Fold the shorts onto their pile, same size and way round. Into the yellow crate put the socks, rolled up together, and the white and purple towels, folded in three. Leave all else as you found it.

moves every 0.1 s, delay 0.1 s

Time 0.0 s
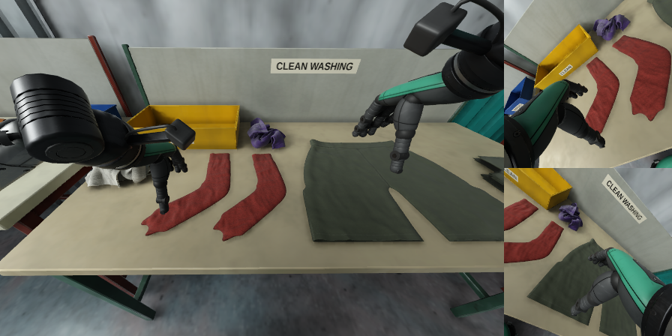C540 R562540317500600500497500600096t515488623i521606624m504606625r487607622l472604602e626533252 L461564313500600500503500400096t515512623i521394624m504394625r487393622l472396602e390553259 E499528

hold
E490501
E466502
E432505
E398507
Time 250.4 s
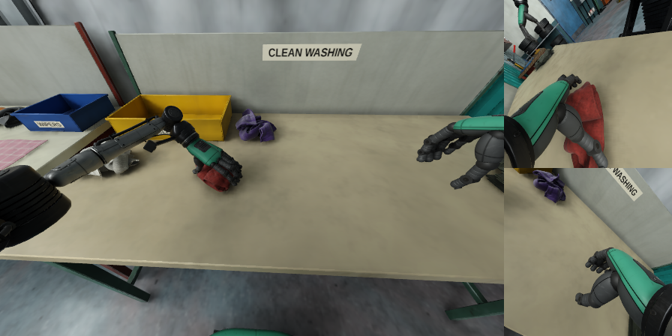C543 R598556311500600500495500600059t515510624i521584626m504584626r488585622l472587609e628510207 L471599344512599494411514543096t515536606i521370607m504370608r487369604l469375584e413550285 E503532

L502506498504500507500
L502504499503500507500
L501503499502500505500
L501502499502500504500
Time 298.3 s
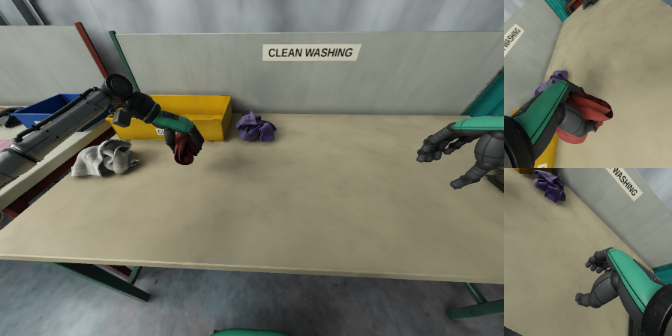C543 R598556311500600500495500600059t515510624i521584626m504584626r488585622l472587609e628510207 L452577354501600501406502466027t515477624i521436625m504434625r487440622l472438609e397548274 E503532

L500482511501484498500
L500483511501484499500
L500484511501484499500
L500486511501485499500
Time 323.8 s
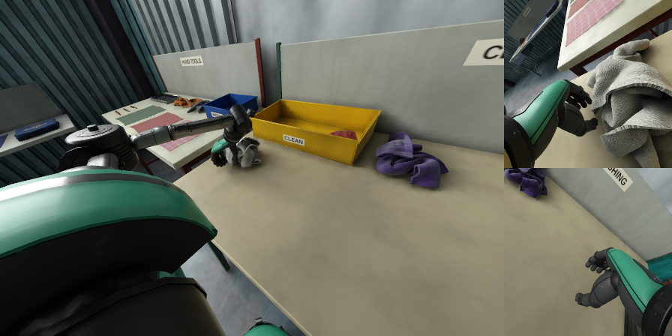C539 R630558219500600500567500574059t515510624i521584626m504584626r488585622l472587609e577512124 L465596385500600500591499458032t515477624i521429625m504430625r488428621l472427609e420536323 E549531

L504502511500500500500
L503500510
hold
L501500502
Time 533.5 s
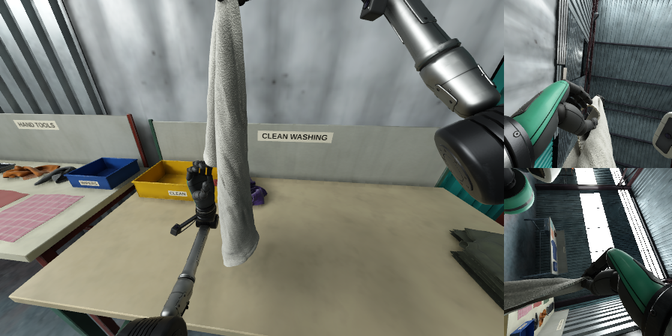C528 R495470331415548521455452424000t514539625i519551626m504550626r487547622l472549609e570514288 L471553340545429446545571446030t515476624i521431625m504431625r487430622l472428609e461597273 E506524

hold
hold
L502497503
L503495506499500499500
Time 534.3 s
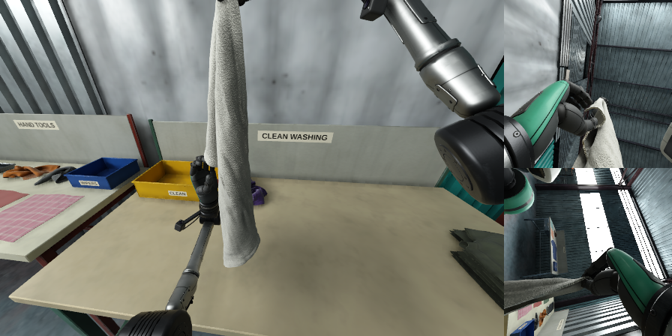C528 R495470331415548521455452425000t514539625i519551626m504550626r487547622l472549609e570514288 L473550344543426448547567443030t515476624i521431625m504431625r487430622l472428609e463595275 E506524

L506484505496500496500
L506484502497500497500
L506484499
L505483497499500500500
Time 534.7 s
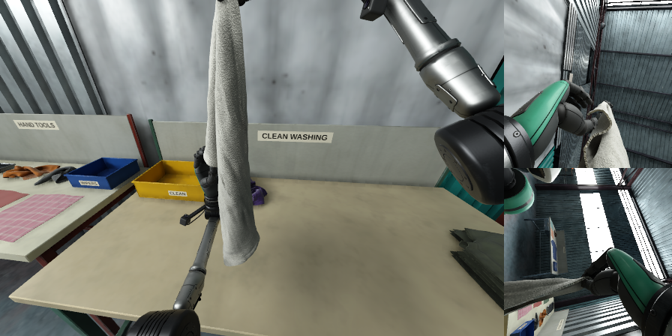C528 R495470331415548521455452424000t514539625i519551626m504550626r487547622l472549609e570514288 L475544347539422452550562440030t515476624i521431625m504431625r487430622l472428609e467594275 E506524

L505483495
L504485494
L503488494
L502491495
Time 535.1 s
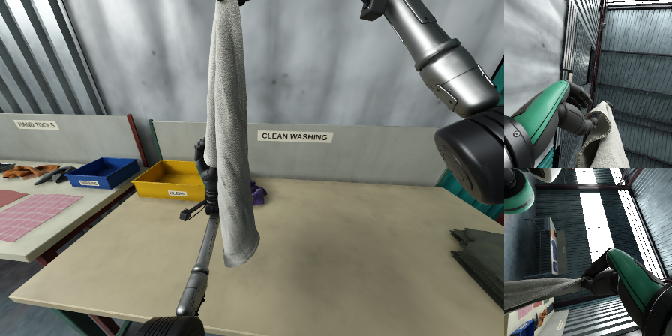C528 R495470331415548521455452424000t514539625i519551626m504550626r487547622l472549609e570514288 L477537345539421452550562439030t515476624i521431625m504431625r487430622l472428609e469595273 E506524

L501494497
hold
hold
hold
L501498498e497501499
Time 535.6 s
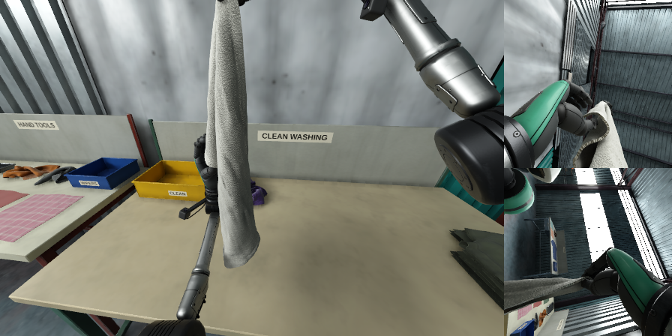C528 R495470331415548521455452424000t514539625i519551626m504550626r487547622l472549609e570514288 L478535344539421452550562439030t515476624i521431625m504431625r487430622l472428609e470596272 E506524

L502495497e498502498
L502494496e500502498
L502494496e501502498
L502493496
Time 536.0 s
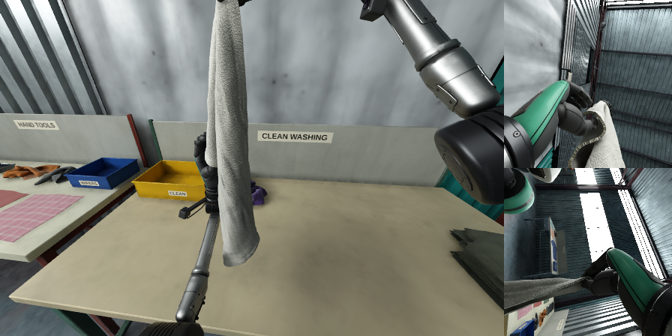C528 R495470331415548521455452425000t514539625i519551626m504550626r487547622l472549609e570514288 L478534343539421452550562439030t515476624i521431625m504431625r487430622l472428609e469596271 E506524

L502493497
L501496498
hold
hold
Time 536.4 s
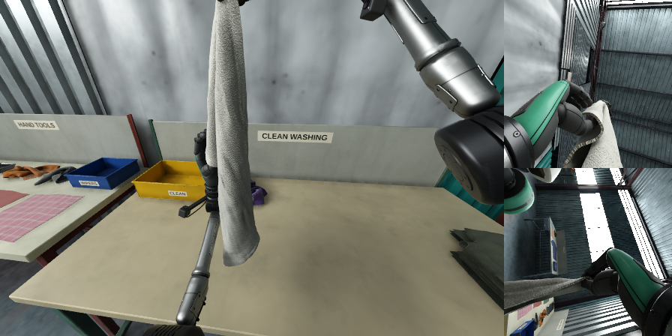C528 R495470331415548521455452424000t514539625i519551626m504550626r487547622l472549609e570514288 L479532342539421452550562439030t515476624i521431625m504431625r487430622l472428609e470597270 E506524

hold
Lt500495500i500505500m500505500r500506500l501505500
hold
Lt500495500i500506500m500505500r500506500l500505500
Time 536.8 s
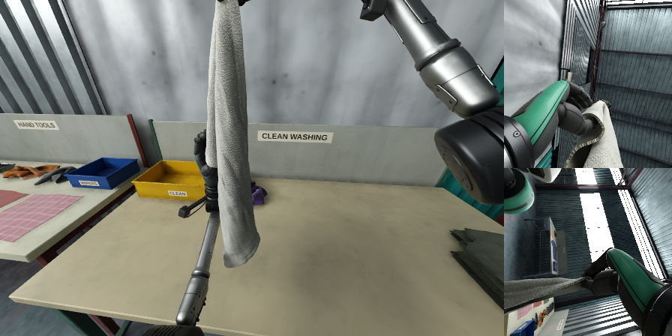C528 R495470331415548521455452424000t514539625i519551626m504550626r487547622l472549609e570514288 L479532342539421452550562439025t515473624i521433626m504433625r487433622l472431609e470597270 E506524

Lt500495500i500506500m500505500r500506500l500505500
Lt500496500i500506500m500505500r500506500l500504500
Lt500496500i500506500m500505500r500506500l500505500
Lt500495500i500506500m500506500r500506500l500504500
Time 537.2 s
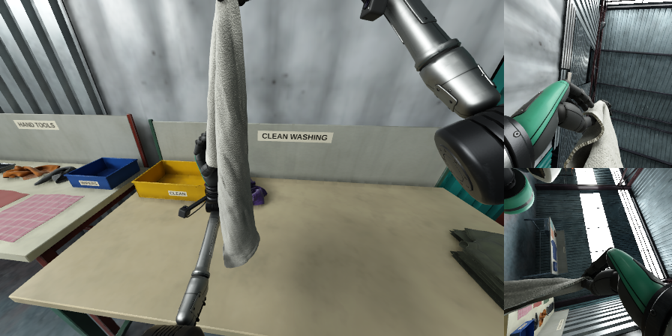C528 R495470331415548521455452424000t514539625i519551626m504550626r487547622l472549609e570514288 L479532342539421452550562439013t515468624i521441626m504439626r487441622l472436609e470597270 E506524

Lt500495500i500506500m500505500r500506500l500505500
Lt500495500i500506500m500506500r500506500l500505500
Lt500495500i500507499m500506500r500506499l500505500
Lt500494500i500508498m500506500r500506499l500505500
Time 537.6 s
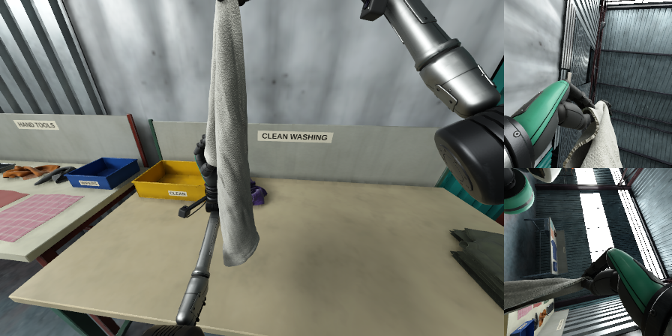C528 R495470331415548521455452424000t514539625i519551626m504550626r487547622l472549609e570514288 L479532342539421452550562439003t515464625i521446627m504446626r487448622l472442609e470597270 E506524

Lt500492499m500506499l500505500
Lt500492498m500502499l500506500
Lt502483494i498510496m501504497
Lt503476491i497514495m501506497
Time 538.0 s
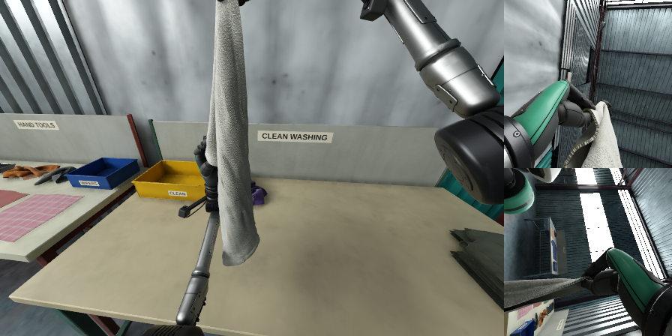C528 R495470331415548521455452424000t514539625i519551626m504550626r487547622l472549609e570514288 L479532342539421452550562439000t514464626i522448626m504449626r487453621l472449609e470597270 E506524

Lt503474490i497515494m501507497
hold
hold
hold
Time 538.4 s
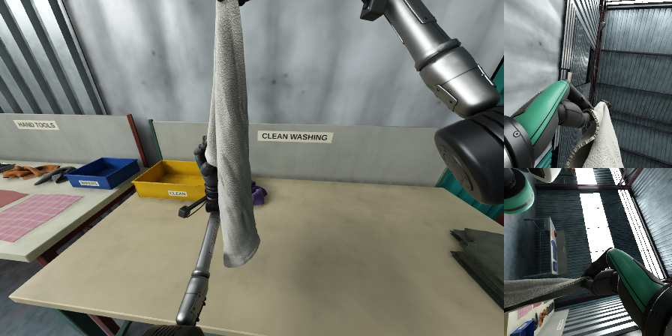C528 R495470331415548521455452424000t514539625i519551626m504550626r487547622l472549609e570514288 L479532342539421452550562439000t511463625i517448626m504450626r487453621l472451609e470597270 E506524

hold
hold
hold
hold
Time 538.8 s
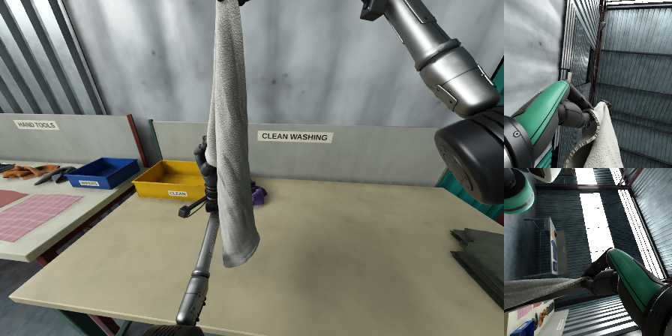C528 R495470331415548521455452424000t514539625i519551626m504550626r487547622l472549609e570514288 L479532342539421452550562439000t511463625i517448626m504450626r487453621l472451609e470597270 E506524

hold
hold
hold
hold
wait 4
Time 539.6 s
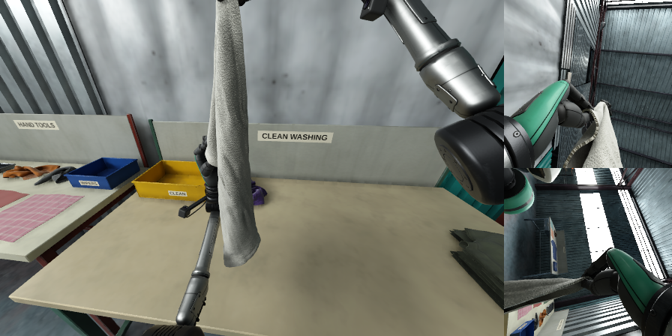C528 R495470331415548521455452424000t514539625i519551626m504550626r487547622l472549609e570514288 L479532342539421452550562439000t511463625i517448626m504450626r487453621l472451609e470597270 E506524

hold
hold
hold
R503500500500501501500 L500498501502498501500
R506501501 L499497502503497502500
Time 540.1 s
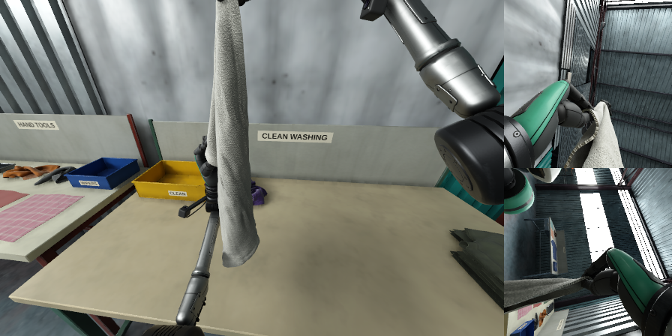C528 R495470331415548521455452425000t514539625i519551626m504550626r487547622l472549609e570514288 L479532342539421452550562440000t511463625i517448626m504450626r487453621l472451609e470597270 E506524

R509502502500501501500 L498496502504495502500e491496510
R509502502500501501500 L499496502504495503500
R509502502500501502500 L498495502505494503500
R510502502500502502500 L498495503506494504500
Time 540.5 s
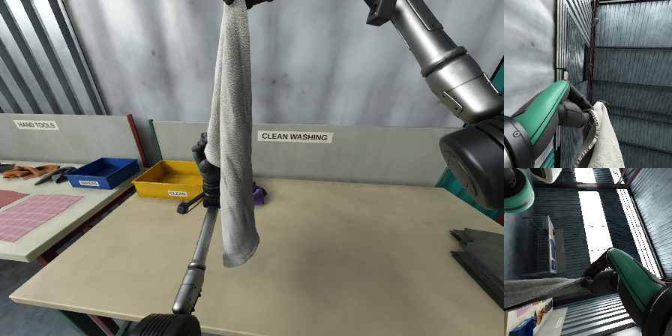C528 R498471332414546523454451425000t514539625i519551626m504550626r487547622l472549609e573516288 L479530343545426451552567447000t512463625i517448626m504450626r487453621l472451609e467595273 E506524

R511503502 L498495503506493504500e487493513
R512503502500502501500 L499494503506493504500e485493513
R512503502501502502500 L498494503506492504500e486493513
R512503502501502502500 L498494503507492504500e487491513
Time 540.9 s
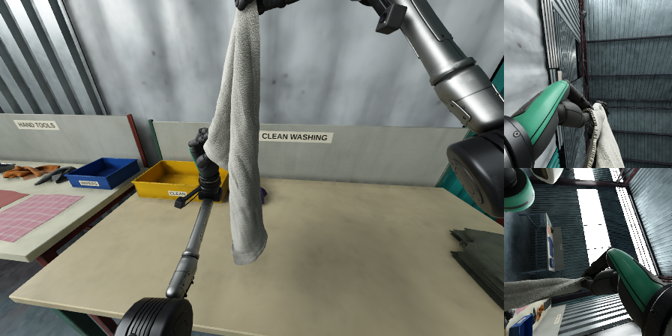C528 R503472333414544525453451427000t514539625i519551626m504550626r487547622l472549609e577519288 L478529344554433449552574458000t512463626i517448626m504450626r487453621l472451609e463592278 E506524

R513504503500502502500 L498493503507492505500e487490513
R513504503500502502500 L498492503507492505500e487489513
R513505503500502502500 L499492503507491505500e488489512
R513505503500502502500 L499492503508491505500e489489512
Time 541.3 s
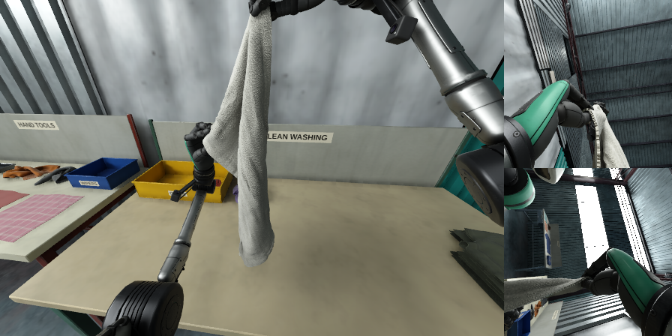C528 R508474334413541528453450428000t514539625i519551626m504550626r487547622l472549609e581523288 L478526345564442450551581472000t512464626i517448626m504450626r487453621l472451609e457589284 E506524

R514504503500502502500 L499492503508491505500
R514505504501502502500 L499491503508491506500
R514505504501502502500 L499490503508490506500
R514506504500502503500 L499491503508490506500
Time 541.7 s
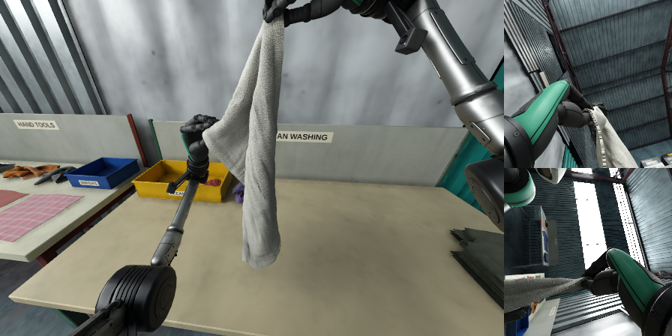C528 R513476336413538531452449429000t514539625i519551626m504550626r487547622l472549609e585526287 L478523347575453453547587488000t512464626i517449626m504450626r487453621l472451609e453584288 E506524

R514506504500502503500 L499491503508490505500
R514505504500503502500 L500490503509490505500
R513506504500503502500 L500490503509490506500
R513506504501502502500 L500490502509490506500
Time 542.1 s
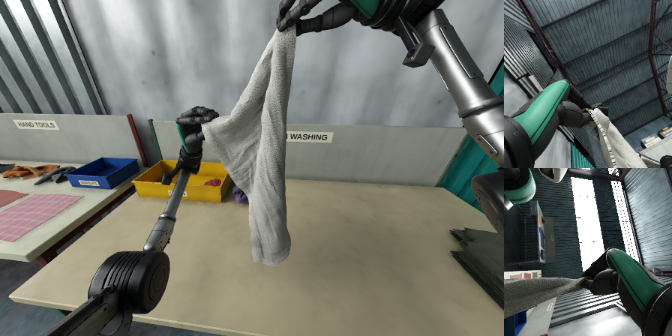C528 R519478338413536534451447431000t514539625i519551626m504550626r487547622l472549609e589530286 L478520349584464460541591505000t512464626i517449626m504450626r487453621l472451609e450578292 E506524

R514506504501502503500 L500490502509490506500
R514506504500503503500 L501490503509490506500
R514507504500503502500 L501490503508490506500
R513507504500502502500 L501489502509489506500
